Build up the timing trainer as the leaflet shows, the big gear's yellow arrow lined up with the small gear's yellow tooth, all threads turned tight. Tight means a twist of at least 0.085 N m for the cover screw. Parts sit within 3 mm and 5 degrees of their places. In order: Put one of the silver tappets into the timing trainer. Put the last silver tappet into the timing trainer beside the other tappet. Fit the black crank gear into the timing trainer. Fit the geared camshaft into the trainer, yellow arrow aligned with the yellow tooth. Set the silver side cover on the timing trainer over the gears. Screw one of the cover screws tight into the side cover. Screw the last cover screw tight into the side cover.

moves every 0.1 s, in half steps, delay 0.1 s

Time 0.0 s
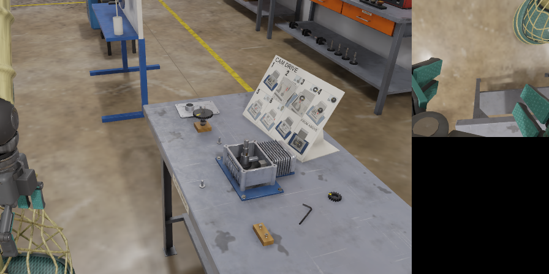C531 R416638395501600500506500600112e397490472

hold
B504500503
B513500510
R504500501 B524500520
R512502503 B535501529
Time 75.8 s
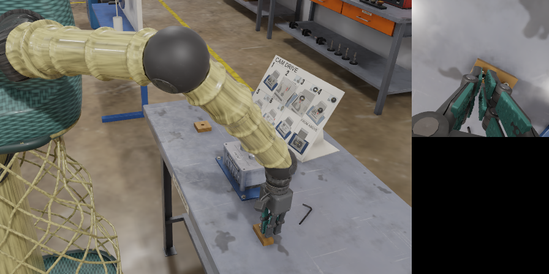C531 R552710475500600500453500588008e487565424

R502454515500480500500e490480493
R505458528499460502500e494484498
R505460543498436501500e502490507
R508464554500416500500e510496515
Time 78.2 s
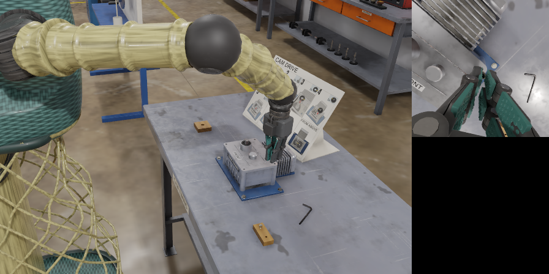C531 R560689538500600500570500429008e504568452

hold
hold
hold
R500506500
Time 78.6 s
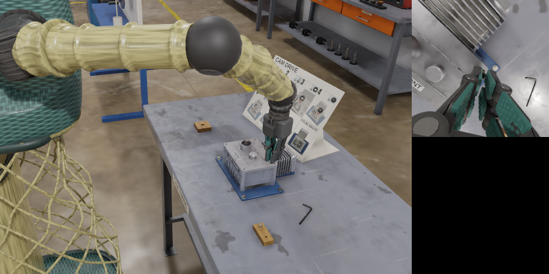C531 R560689538499600500572501430008e504568452

R498510499498500499500
R498512499
R500508500
R500508500
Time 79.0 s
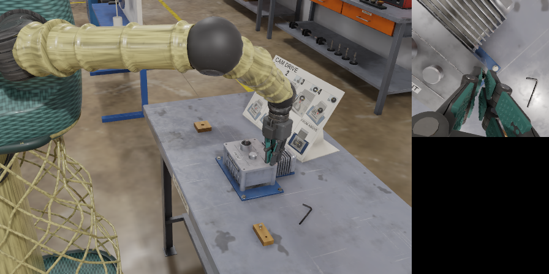C531 R560691538500600500572500430008e505569453

R498506499
R498504499
hold
R499500502
hold
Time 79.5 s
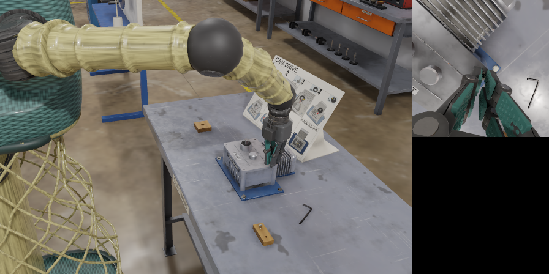C531 R560692538500600500572500430008e505569453

hold
R500502500
R500504500
R498506501
R498506501500506500500
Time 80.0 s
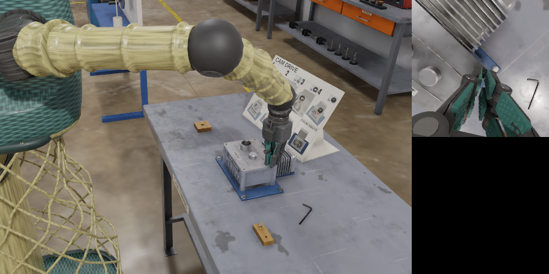C531 R560693538500600500572500430008e505570453

R495504503500532500500e500500500
R494504507500564500500
R491506510500586500500e510446555
R492506512500598500500e511406594
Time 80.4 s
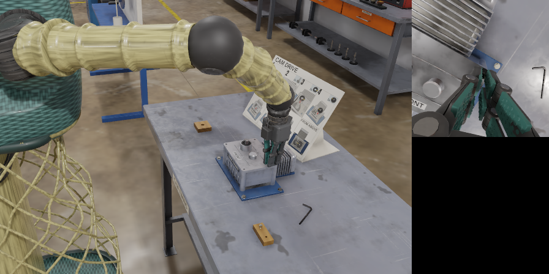C531 R560693539500600500546500411008e505569454

R496504513499606502500e508422589
R499504512499608502500e505454566
R501504511500608500500e504470553
R504504509500610500500e505476551
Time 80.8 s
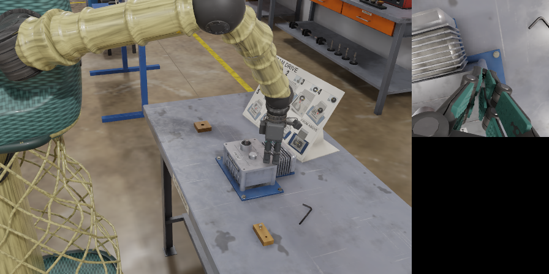C531 R560693541500600500469500405008e507553470

R506504510500612500500
R506504508500614500500
R509504507500616500500
R510504503500618500500e499476562
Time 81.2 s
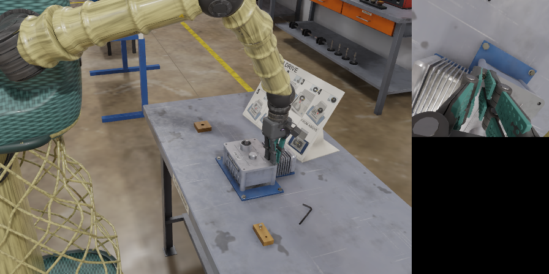C531 R561693543500600500409500459008e507547481

R510504501500616500500e498478560
R509504496500618500500e497478563
R508504494498618499500e494478565
R507504491498616499500e494482567
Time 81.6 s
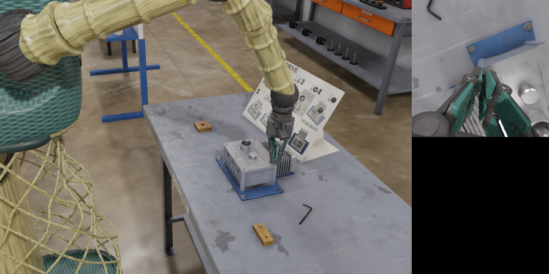C531 R564693543500600501410500544008e507542494

R505504489498616499500
R503504488498618501500
R499504487498618501500
R497504487498618499500
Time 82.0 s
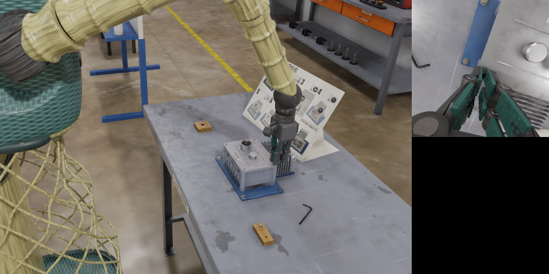C531 R566693541500600501475499597008e505538507

R494504486498618499500
R491504487498618501500
R489504489498616501500e488496567
R486504490498616501500e486496567
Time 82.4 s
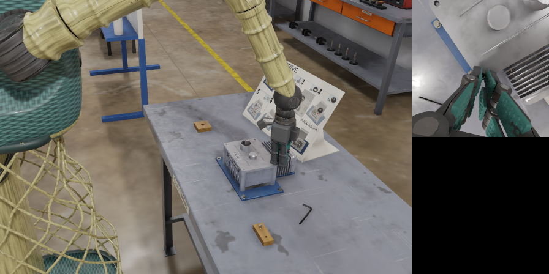C531 R566693538501600501559499581008e503535520

R486504492498616501500e485500570
R483504495498616501500e484504574
R484504498498616501500e481506576
R484504500498618501500e481510578
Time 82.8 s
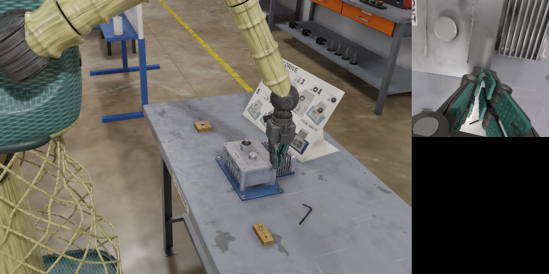C531 R563693537501600501600499507008e499534533

R484504504498616501500e478514579
R486504504499616502500e477520583
R488504507499610502500e479518569
R490504507498594501500e483516553
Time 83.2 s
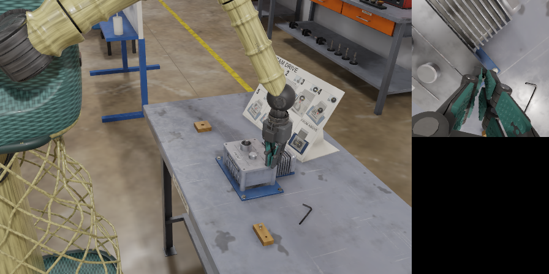C531 R561693538501600501570500429008e495536548

R493504504499566502500e489516540
R496504501499530502500
hold
hold
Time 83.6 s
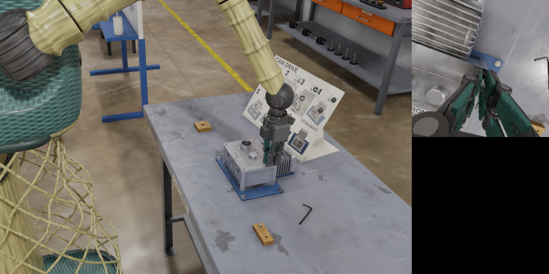C531 R560693539501600500538500407008e492538556

R497504497499500502511
hold
hold
hold
